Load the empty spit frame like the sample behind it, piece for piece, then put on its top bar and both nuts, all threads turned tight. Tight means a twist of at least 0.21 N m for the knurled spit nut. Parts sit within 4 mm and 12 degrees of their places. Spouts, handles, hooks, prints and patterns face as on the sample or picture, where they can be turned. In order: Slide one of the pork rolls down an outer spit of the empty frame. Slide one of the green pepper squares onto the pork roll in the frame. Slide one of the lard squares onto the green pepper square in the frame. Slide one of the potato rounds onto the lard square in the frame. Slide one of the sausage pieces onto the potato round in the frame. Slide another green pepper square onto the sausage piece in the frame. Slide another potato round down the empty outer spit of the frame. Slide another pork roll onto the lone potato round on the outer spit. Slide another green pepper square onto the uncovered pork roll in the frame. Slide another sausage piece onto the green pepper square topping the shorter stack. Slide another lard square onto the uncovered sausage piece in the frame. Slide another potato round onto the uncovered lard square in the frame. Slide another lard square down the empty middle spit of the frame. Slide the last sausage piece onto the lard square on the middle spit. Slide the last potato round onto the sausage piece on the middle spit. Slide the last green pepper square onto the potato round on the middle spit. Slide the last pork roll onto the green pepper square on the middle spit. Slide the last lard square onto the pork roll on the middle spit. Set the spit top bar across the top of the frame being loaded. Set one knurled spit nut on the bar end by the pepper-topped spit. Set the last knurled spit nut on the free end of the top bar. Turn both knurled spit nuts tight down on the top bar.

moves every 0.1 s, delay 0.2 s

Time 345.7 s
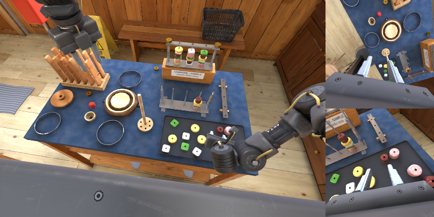C558 R567674312528570565592500460046e609591304 L443589346500600500572500569044e394499315 E507558

R510507478499504500500e510513486
R504504489e509508489
R501502496e506505493
Re503503496
hold
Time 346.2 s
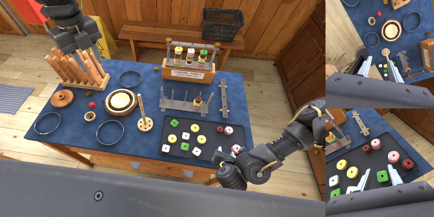C558 R572677302532571563589500455046e612597298 L443589346500600500572500569044e393499315 E507558

R500500500
hold
hold
R499512500e499508495
R499524499500499500500e497515491
R499527499e496517490
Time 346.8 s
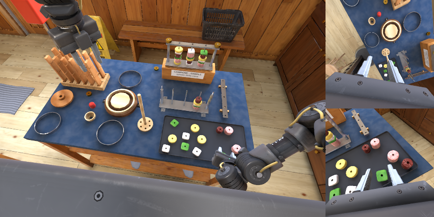C558 R572678302532571563589500455046e612598297 L443589346500600500572500569044e393499315 E507558

R499522500e495513494
R500513500e497507497
Re499502499
hold
R500500500500500500485
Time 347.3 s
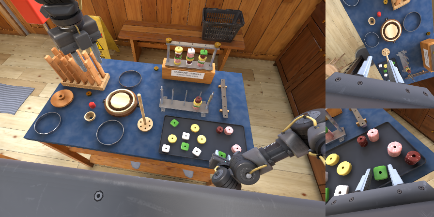C558 R571688301531571563590500456046e610604294 L443589346500600500572500569044e393499315 E507558

hold
hold
hold
R500498500
R500489500e508498495
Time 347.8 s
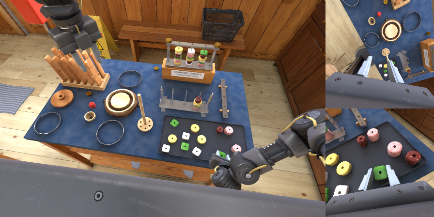C558 R571688301531571563590500456036e610604294 L443589346500600500572500569044e393499315 E507558

R499479502500500500492e517497490
R495470513500498500500e523495486
R490466528501496500504e522492488
R486468539501494500500
R483472545500493500500
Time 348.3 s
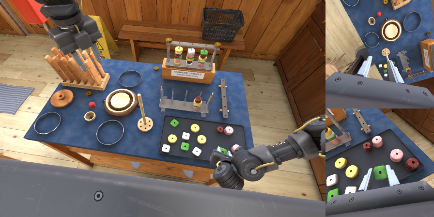C558 R569677307530571564591500458035e619602289 L443589346500600500572500569044e393499315 E507558

R481474548500493500500
R481474548501493501500
R481473548501492501500
R481473547501492501500
R481473548501492500500
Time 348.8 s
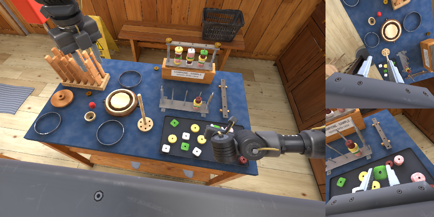C558 R561663331522571567595500470036e623605282 L443589346500600500572500569044e393499315 E507558

R480473548501493500500
R481474550501493500500
R482478550501494500500
R485485547501496500500
R488492544
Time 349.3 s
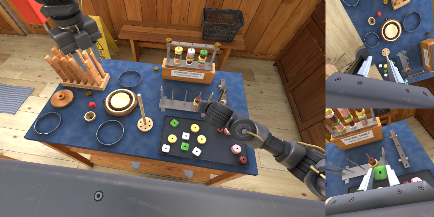C558 R552650356513571569598500482036e606625272 L443589346500600500572500569044e393499315 E507558

R491497533500498501500
R494498521
R496501508
R498501503501500500500
hold
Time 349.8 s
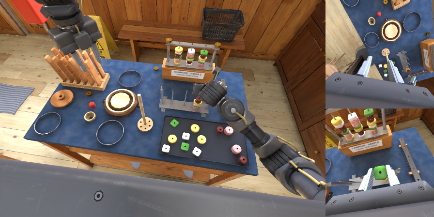C558 R549648371511571570599500484036e595627277 L443589346500600500572500569044e393499315 E507558

hold
hold
hold
hold
R499500499
hold
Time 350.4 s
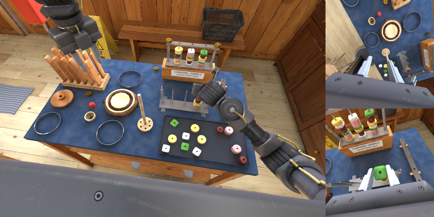C558 R549648371511571570599500484036e595627278 L443589346500600500572500569044e393499315 E507558

hold
hold
R500503499
R499507499
R500510500
R501512500
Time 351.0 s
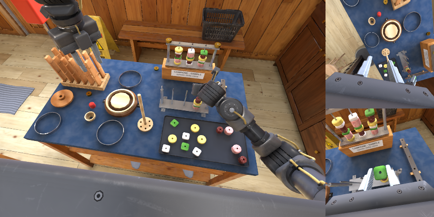C558 R548649371511571570599500484036e596627278 L443589346500600500572500569044e393499315 E507558

R500514500e502500499
R500515500e501500499
R499519499e501500499
R499523499e502500499
R499525499e501501499
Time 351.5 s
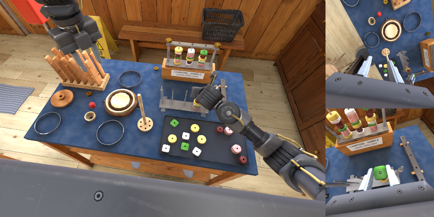C558 R549655372511570570599500484036e597626279 L443589346500600500572500569044e393499315 E507558

R499525499e499502499
R499520499e498502498
R499514499
R499509499
hold
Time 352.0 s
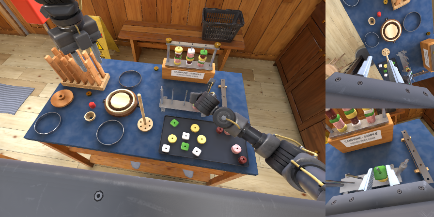C558 R549665371511570570599500484036e598625279 L443589346500600500572500569044e393499315 E507558

hold
R499501499
R499499499499500500510
R499498499499500500507
hold
hold
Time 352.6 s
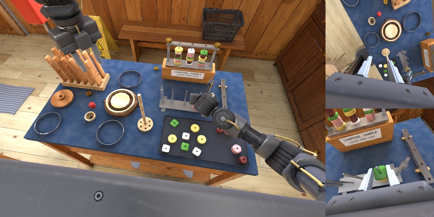C558 R549665371512571570599500484036e598626278 L443589346500600500572500569044e393499314 E507558

R500499498
R499496491
R497493480
R494491466
R493494455500500500510
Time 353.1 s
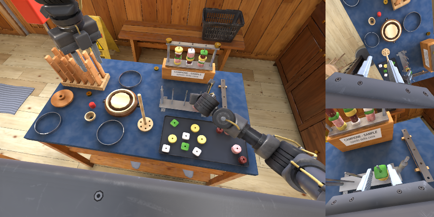C558 R548664368511571570599500484043e600625277 L443589346500600500572500569044e393499315 E507558

R493510453
R493527456
R495534462
R497531467
R497522476
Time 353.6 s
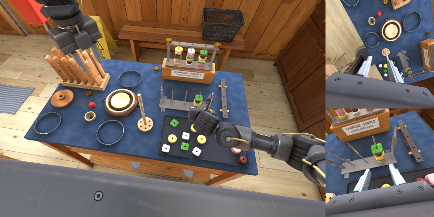C558 R544669347511571570599500484053e609613287 L443589346500600500572500569044e393499315 E507558

R498512485
R500506492
R500503497
hold
hold
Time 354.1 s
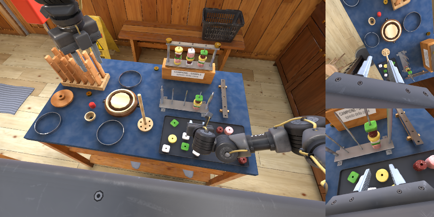C558 R543677338511571570599500484053e606609293 L443589346500600500572500569044e393499315 E507558

R500500500
hold
hold
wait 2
R501500500
hold
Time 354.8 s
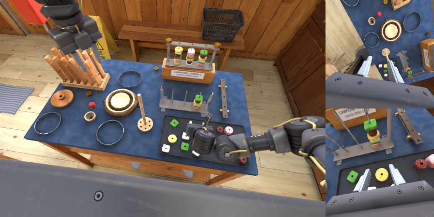C558 R543677338511571570599500484053e606609292 L443589346500600500572500569044e393499315 E507558

hold
hold
R500512501e496509494
R500524501e493515490
R500527500e492515490
R500521501
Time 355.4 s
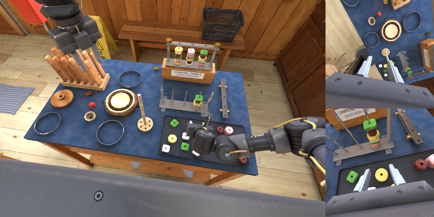C558 R543681338511571570599500484053e605612290 L443589346500600500572500569044e393499315 E507558

R500513500
hold
hold
R500500500500500500484
R500500500
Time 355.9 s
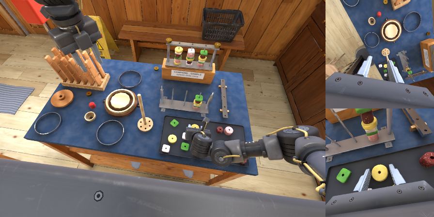C558 R543688338511571570599500484053e603615288 L443589346500600500572500569044e393499315 E507558

hold
hold
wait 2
R500498500
R500488500500500500490
R498476501
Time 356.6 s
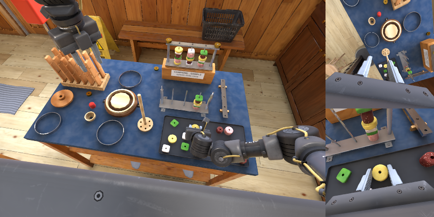C558 R543688338511571570599500484043e603615288 L443589346500600500572500569044e393499315 E507558

R490465510
R481458521
R474458528
R471460530
R469461532
